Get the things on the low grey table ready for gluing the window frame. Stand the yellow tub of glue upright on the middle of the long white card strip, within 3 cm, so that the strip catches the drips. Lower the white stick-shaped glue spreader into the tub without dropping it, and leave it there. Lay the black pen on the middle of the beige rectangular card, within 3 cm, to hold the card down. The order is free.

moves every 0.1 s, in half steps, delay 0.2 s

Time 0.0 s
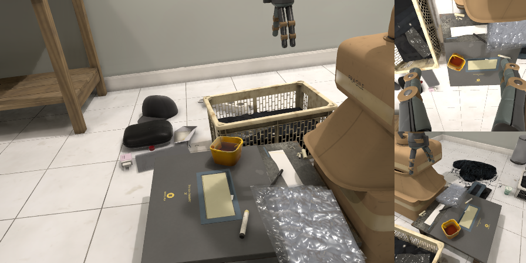C527 R548548463500600500505500400106t500437622i510562623m490562623e585461440

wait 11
R500504500
R500510500e500510500
R499512501e500514500
R499508501
hold
hold
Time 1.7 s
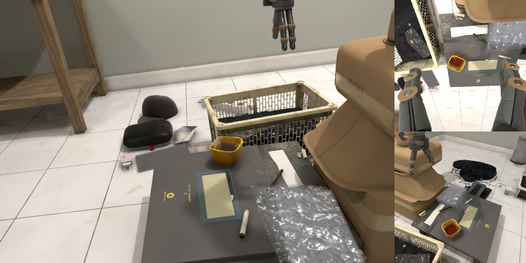C527 R548550463500600500505500400106t500437622i510562623m490562623e585462440

R500500500
hold
R500504500497502500500t500503500i500498500m500498500
R497518497490514501500t500508500i500492500m500492500
R495536491479530504500t500512500i500488500m500488500
R495554486467546503500t500511500i500489500m500489500
R493566484463556502500t500509499i500490499m500490499
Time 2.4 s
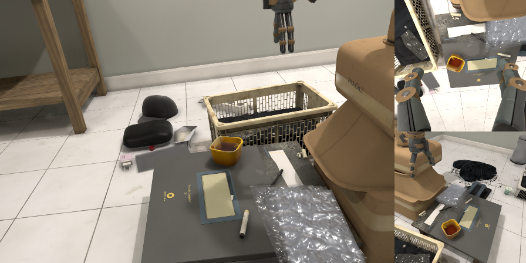C527 R548554461499600492493492401096t500444623i510555624m490555624e583464443

R494570481463560502500t500507500i500489497m500489497
R492572480463562502500t500505500i500489494m500489494
R492574480465564497500t500505498i500488488m500488488
R494576479468564495500t500506495i500488488m500488488
R494578479469564493500t500508492i500489491m500489491
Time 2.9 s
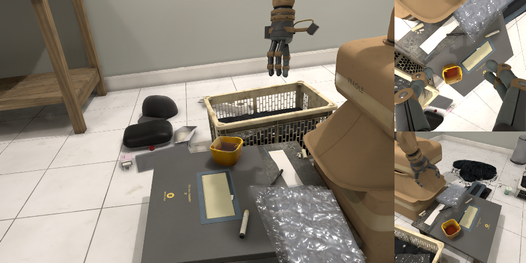C527 R546573455485592463443461428067t500455622i510537618m490537618e576477456

R492580477471566489500t500509490i500490496m500490496
R491586473475566485500t500511490i500490499m500490499
R491592470481566482500t500509493i500495500m500495500
R490598469486564480500t500507496i500495500m500495500
R488602467492560477500t500505499i500496500m500496500
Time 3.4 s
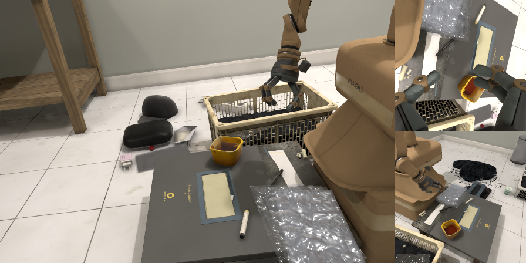C527 R543596448469583455410459486037t500470609i510522609m490522609e570497464

R488602467498554477500t500505500i500496500m500496500
R488598467504546477500t500508500
R491578473506532483500t500505499i500499499m500499499
R492552483507522490500t500508498i500496498m500496498
R496526493t500503500i500499500m500499500
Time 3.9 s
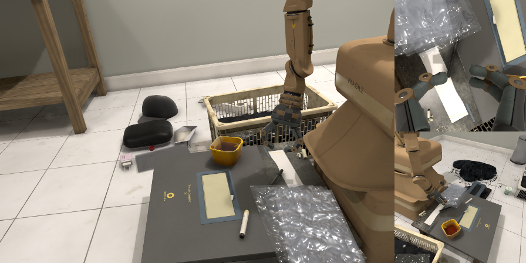C527 R541623440468589468407478530024t500479608i510518609m490517609e561519456

Rt500501500i500498500m500498500
R497500500500500500500t500504498i500496499m500496499
Rt500500501i500501501m500501501
hold
hold
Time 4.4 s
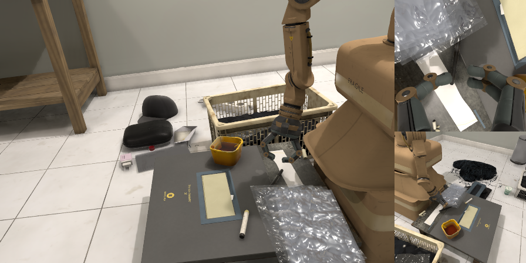C527 R540626439468590471408479534016t500484607i510514608m490514608e560522454

hold
R501522499i500501500m500501500
R501542499
R503548500
R501542501500502500500
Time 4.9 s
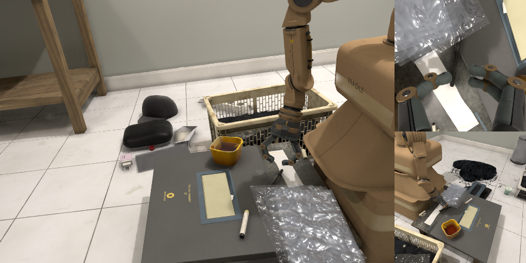C527 R540631438469590471408479534020t500482608i510517609m490517609e561526453

R500534500
R500526500
hold
R499504501
hold
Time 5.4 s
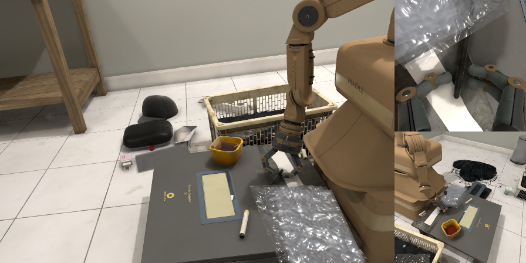C527 R541639438468590471408479534020t500482608i510517609m490517609e563535452

hold
Rt500503500i500497500m500497500
Rt500505500i500495500m500495500
Rt500505500i500495500m500495500
Rt500504500i500495500m500495500
Rt500503500i500495500m500495500
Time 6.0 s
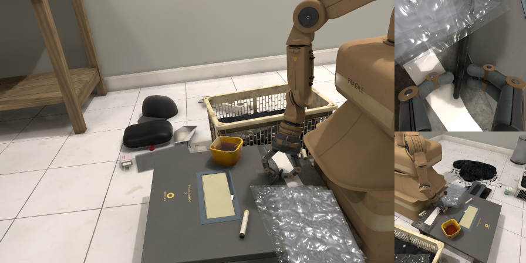C527 R540639438468590471409479534013t500486608i510513609m490513609e563535452

Rt500503500i500495500m500495500
Rt500503500i500495500m500495500
Rt500504500i500495500m500495500
Rt500500499i500499499m500499499
Rt500502497i500498498m500499498
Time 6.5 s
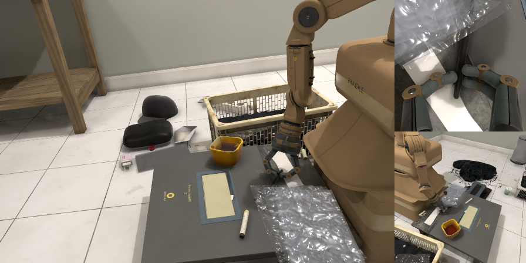C527 R540639438468590471409479534004t500489610i510508610m490507610e563535452

Rt500504496i500496497m500498498
Rt500505496m500497498
hold
hold
hold
R496486507
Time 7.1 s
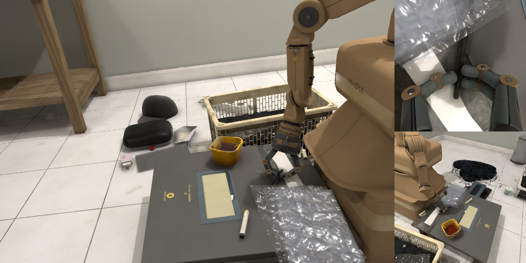C527 R540639438468590471409479534005t500489608i510508609m490507609e563535452

R487472518
R469470529500498500500
R449474534503494503500
R430480513507492507500t500504499
R416486486508494509500t500502499i500500501m500497499
R409490467510496513500i500501501
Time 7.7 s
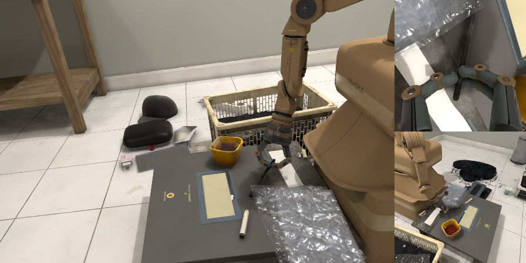C527 R532632444468590472408477531002t500490608i510505607m490508609e561530452

R411494463508498517500
R426508471504498516500t500503499i500500499m500496499
R448522480502500511500t500503498m500496498
R473528489501500507500t500504498i500499499m500495497
R492528497i500499500
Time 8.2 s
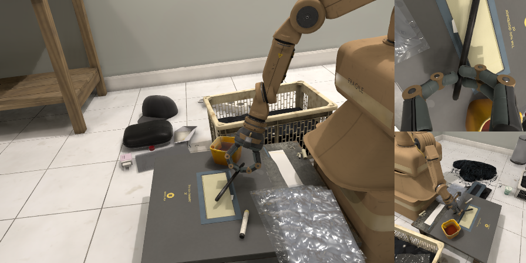C527 R510632437459588477410465526002t500490608i510505608m490508610e560537441

R500522500
R500516500
Rt500502499i500501501m500496498
hold
hold
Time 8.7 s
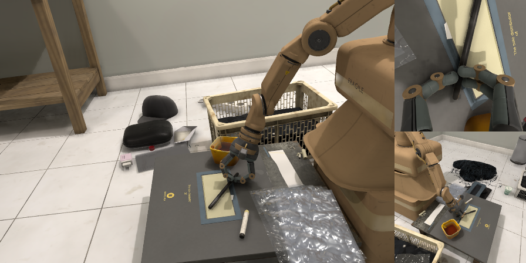C527 R508637436457587477411463526001t500490608i510504607m490508609e565546439

R500502500t500501499i500500501m500498499
Rt500500499i500499500m500499500
Rt500499500i500501500m500501500
Rt500498500i500502500m500502500
Rt500497500i500503500m500503500
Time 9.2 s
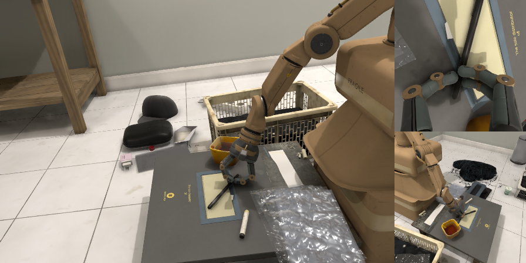C527 R508638436457587477411463526002t500489608i510504608m490508610e565547439

Rt500496500i500506500m500504500
Ri500507501m500504500
Rt500499500i500506501
Ri500504501
hold
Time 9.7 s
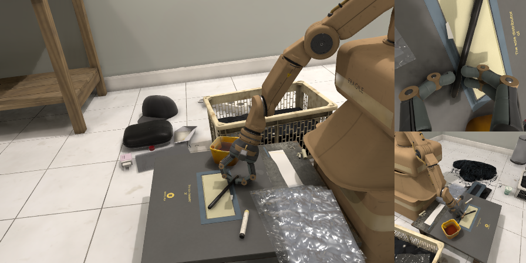C527 R508638436457587477411463526011t500485608i510510608m490512610e565547439

hold
hold
hold
hold
hold
hold
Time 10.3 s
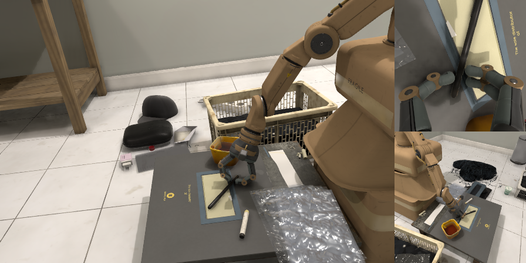C527 R508638436457587477411463526013t500486608i510513609m490513610e565547439

R499474501497500497500i500501501
R499444501496500496500t500494500i500507500m500506499
R500420503497502497500t500488501i500512501m500512500
R503410506499504499500t500484500i500516500m500516500
R507424513497510497500t500483504i500518506m500518506
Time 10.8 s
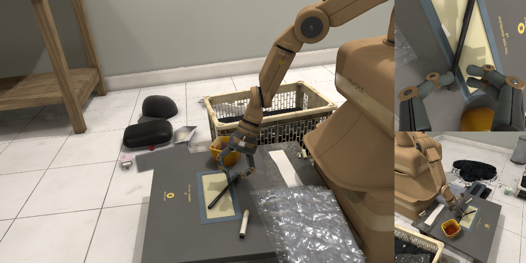C527 R508627436458587476411464528022t500481609i510518609m490518609e557532442

R505448520495520494500t500484510i500519513m500519513
R504470521490530487500t500482513i500516512m500516512
R504486519488536481500t500483509i500518507m500519507
R502492517489540480500t500482504i500514503m500515503
R502492520492542480500t500484502i500515502m500515502
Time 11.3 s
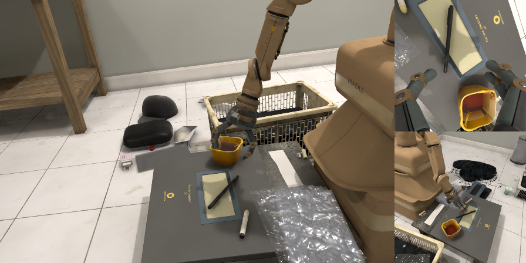C527 R509614441462590480418476551082t500452622i510548623m490548623e555517444

R502494523495544480500t500490501m500509501
R502496526496544481500t500495500i500508500m500507500
R502496526499546484500t500497499
R503496527502548487500
R505498528502550490500
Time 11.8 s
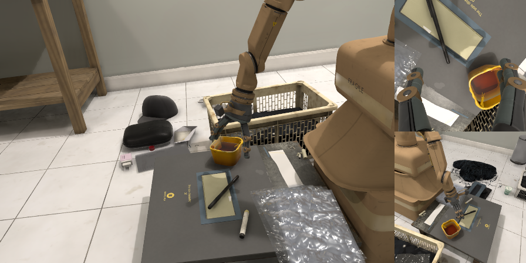C527 R510613447470595489439490579106t500438623i510562624m490562624e555515444

R505498528502554493500
R506498530502556496500
R506498530500558497500
R506498533499558501500
R506498533496558504500
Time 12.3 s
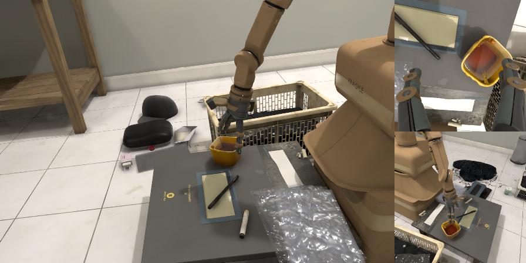C527 R511612456474597504484491598106t500437622i510563623m490563623e555514443

R505498531496558507500
R505498531494558508500
R505498528494552508500
R503498524493544507500
R502498514496526504500
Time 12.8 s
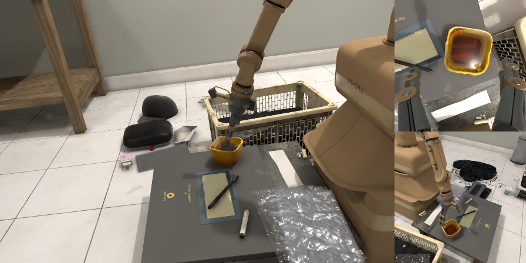C527 R512612464473595513536497593106t500437622i510563623m490563623e555513446

hold
hold
R499500501
hold
hold
R493526507
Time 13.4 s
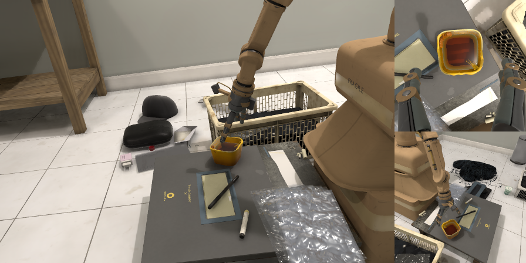C527 R513611466473595515546500589106t500437622i510563623m490563623e556513446

R486548511500498500500
R484554512499498499500
R486548511
R487542507
R490536504501500501500
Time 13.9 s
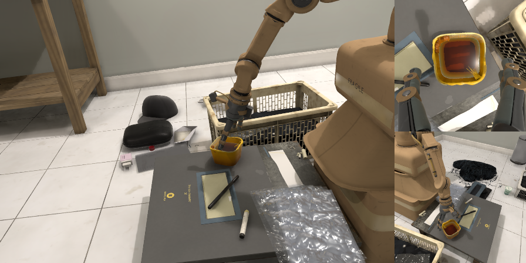C527 R510621468474595514546500589106t500437622i510563623m490563623e558529446

R494522503
R499508501500500503500
R499502501
hold
hold
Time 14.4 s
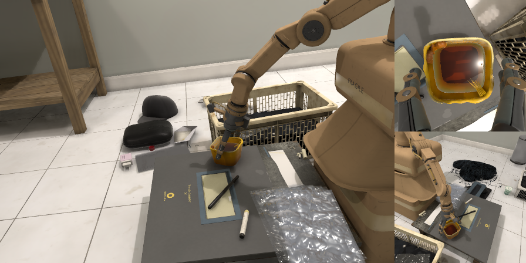C527 R508627469473595514546500589106t500437622i510563623m490563623e562540445

Rt500503500i500497500m500497500
Rt500505500i500495500m500495500
Rt500505500
Rt500505500i500496499m500497499
Rt500504500i500496499m500496499
Rt500503500i500496500m500496500
Rt500503500i500495500m500495500
Ri500495500m500495500
Rt500503500i500495500m500495500
Rt500503500i500495500m500495500
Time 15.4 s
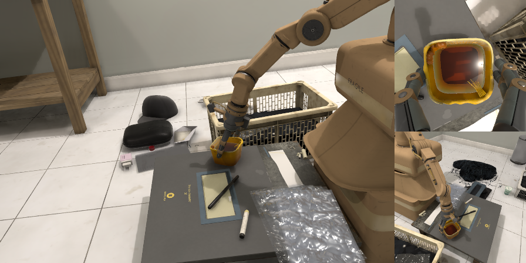C527 R508627469472595514546500589088t500447622i510550623m490550623e563540445

Rt500503500i500495500m500495500
Rt500498500i500495500m500495500
Ri500495500m500495500
Rt500501500i500499500m500499500
Rt500510501i500496501m500496501
Rt500518501i500491501m500492501
Rt500520501i500487501m500487501
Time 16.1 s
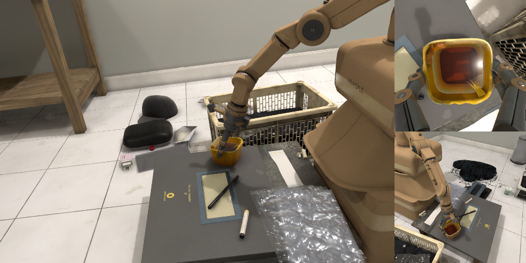C527 R508627469472595514546500589084t500448622i510546623m490545623e563540445

Ri500485500m500486500
Rt500517500i500483500m500484500
hold
hold
hold
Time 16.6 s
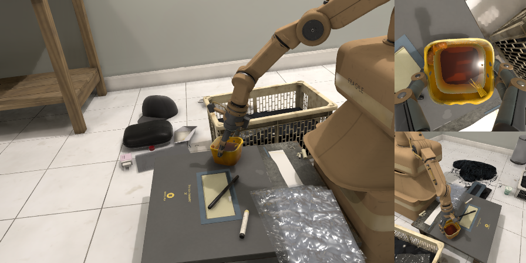C527 R508627469472595514546500589080t500452622i510546623m490546623e563540444

hold
hold
R506484497499496499500
R517468492499490499500
R536468483503480497500
R556476472506472495500
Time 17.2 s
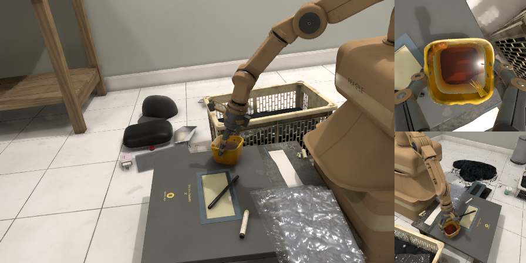C527 R510624468472595513542500591080t500452622i510546623m490545623e559531446

R573488461507466493500
R583498454504462493500
R588502450500464497500
R586504452496468501500
R579510461493476501500
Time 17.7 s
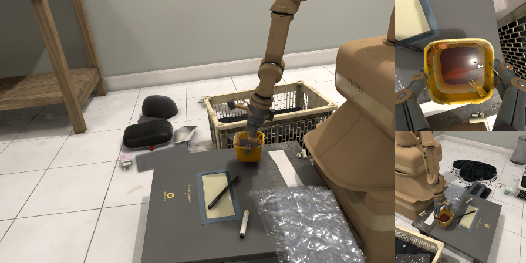C527 R529621458472595509513495599080t500452622i510546623m490545623e556515448

R566516471491484503500
R549520485
R533522494496498498500
R526522498
R521520499
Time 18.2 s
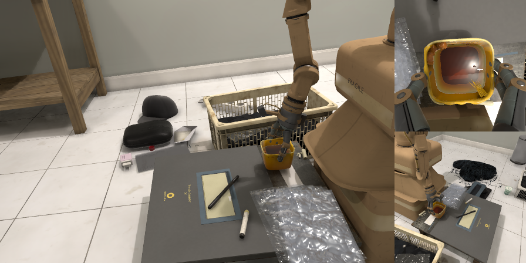C527 R544625451469595500500500600080t500452622i510546623m490545623e559518453

R513512502
hold
hold
hold
Rt500509501i500492500m500492500
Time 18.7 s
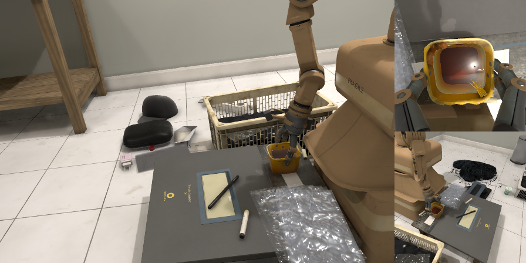C527 R547627451469595500500500600080t500451622i510546623m490545623e560520454

Rt500499500i500500501m500500501
Ri500501500m500501500
Rt500499500i500501500m500502500
Rt500499500i500502500m500502500
Rt500498500i500502500m500502500
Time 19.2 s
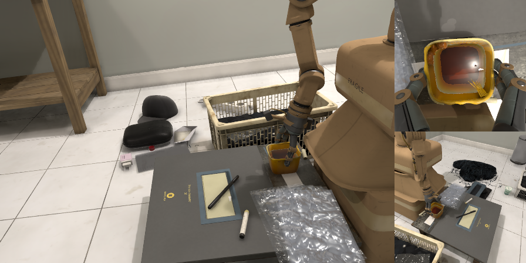C527 R547627451469595500500500600084t500449622i510548623m490547623e560520454

Rt500492500i500508500m500508500
Rt500490500i500511500m500511500
Rt500493501i500509500
hold
hold
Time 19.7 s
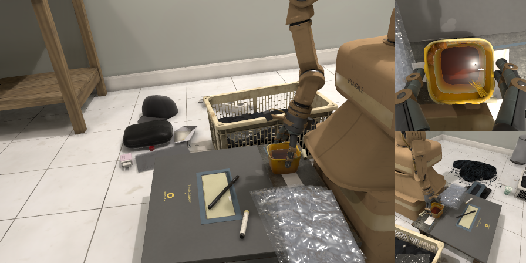C527 R547627451469595500500500600105t500439622i510559623m490558623e560520454

hold
R494488500500500494500
R486462500499500484500
R480446499499500479500
R477444499501500483500
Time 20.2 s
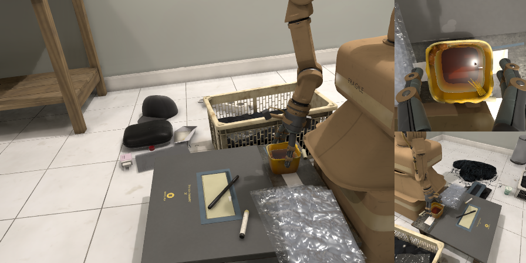C527 R546624451474597500500500600106t500439623i510560623m490560623e559516452

R480458499500500492500
R492480500
hold
hold
R491502484500486503500t500502500i500497500m500498500
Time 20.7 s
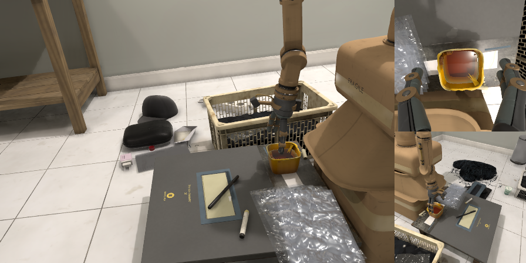C527 R543615451482598500500500600106t500439623i510560623m490560623e557506449

R478500465501470504500t500507500i500492500m500492500
R470500451503460509500t500511500i500488500m500489500
R466500441500452511500t500510499i500489499m500489499
R464500435498448513500t500508499i500489498m500489499
R462502434498448516500t500506499i500489493m500489494
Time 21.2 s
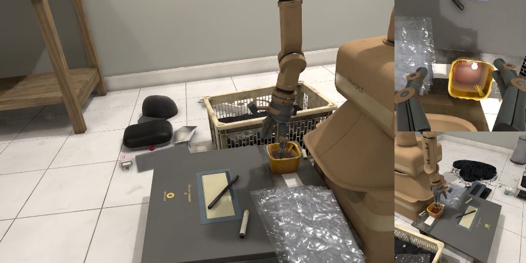C527 R536615439476597495467497595082t500450623i510547623m490547623e554507442

R461508432497448517500t500505499i500487488m500488489
R461512432497448517500t500506497i500488488m500488487
R461516435495450515500t500507494i500489492m500489491
R462520437494450514500t500509490i500489496m500489495
R464526438494450514500t500511489i500490499m500490499
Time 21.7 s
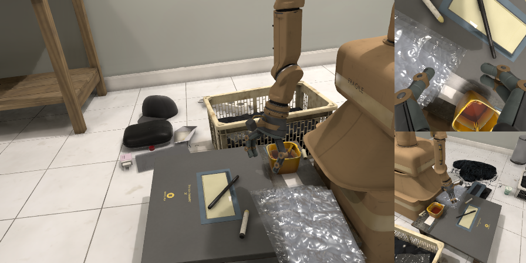C527 R526617423469593481431492572057t500459620i510530610m490530611e552512432

R464528441495452513500t500510491i500494499m500495499
R464528441500452514500t500508496i500495500m500495500
R464528444502452517500t500506499i500496500m500495500
R470524454502460514500t500505500
R480516467502472511500t500508500
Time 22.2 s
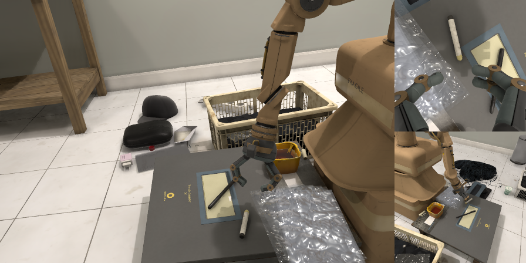C527 R516625406470589467408482535033t500473608i510519609m490520609e553524425

R489508483501486507500t500504499m500500499
Rt500506498i500497499m500498499
Rt500503500i500499500m500499500
R499500501t500501499i500498499m500498499
Rt500504498i500496498m500495498
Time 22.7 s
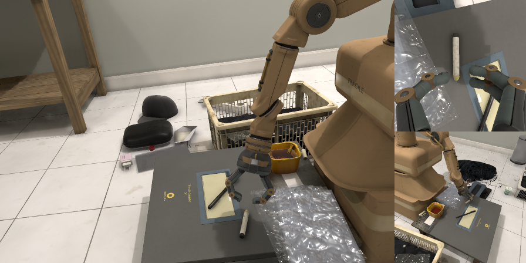C527 R514627401470588464405477522022t500481607i510516609m490517609e554529423

Rt500501500i500501500m500501500
R499504501t500500501
R497520500500504500500t500499502
R496536501500508500500m500501501
R496540501499508501500
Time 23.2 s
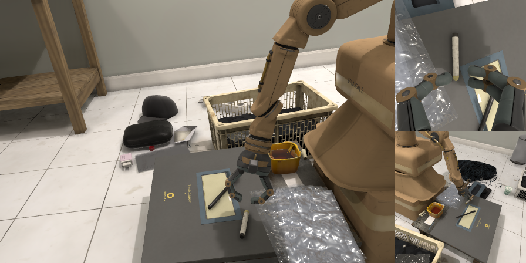C527 R513629401470588464405477523020t500482608i510517609m490517608e555531422

R496538501
R497530500500502500500
R499522501
R499514501
hold
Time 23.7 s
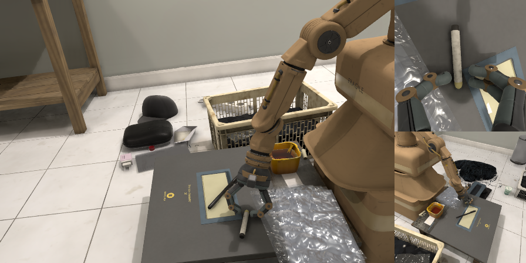C527 R513638401469588465406477527021t500482608i510517609m490517609e561544423

R500500500
hold
hold
Rt500504500i500498500m500497500
Rt500506500i500496500m500495500
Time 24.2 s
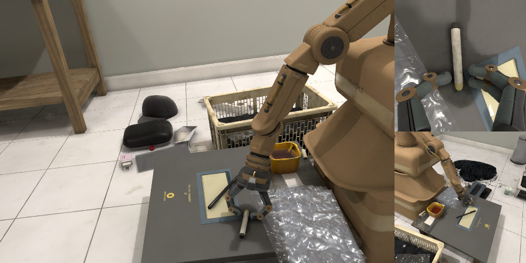C527 R513638401468588465406477527021t500482608i510517609m490517609e561545423

Ri500495500m500495500
Rt500504500i500495500m500495500
Ri500495500m500495500
Rt500503500i500495500m500495500
Rt500503500i500495501m500495500
Rt500499500i500495501m500501500
